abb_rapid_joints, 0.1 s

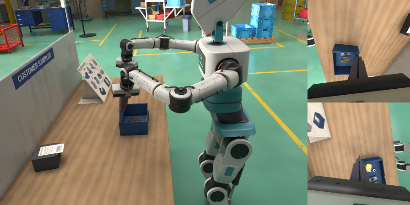R joints 93 28 -83 74 82 -100 -24, 576 -192 203, 9 -10 -99, -93 35 -12, 2. L joints 84 41 -75 90 89 -75 -23, 574 127 197, 25 -37 -89, 93 34 12, 2. Torso joints 388. Base. Camera 372 1374 820, 3 -90 -43, -100 0 -6
T_ROB_R: MoveAbsJ [93.3,27.6,-82.8,73.8,82.5,-99.7,-24.2], vmax, fine, tool0;
T_ROB_R: g_MoveTo 1.8;
T_ROB_L: MoveAbsJ [84.4,40.5,-75.2,89.8,88.9,-74.8,-23.4], vmax, fine, tool0;
T_ROB_L: g_MoveTo 1.8;
Set_torso [387.6];
Set_base [0.0,0.0,0.0];

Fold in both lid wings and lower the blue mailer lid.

T_ROB_R: MoveAbsJ [91.8,27.7,-80.5,75.4,83.7,-101.5,-1.4], vmax, fine, tool0;
T_ROB_R: g_MoveTo 0.0;
T_ROB_L: MoveAbsJ [84.3,42.1,-76.8,101.8,78.4,-73.7,9.1], vmax, fine, tool0;
T_ROB_L: g_MoveTo 0.2;
Set_base [0.1,0.0,0.0];
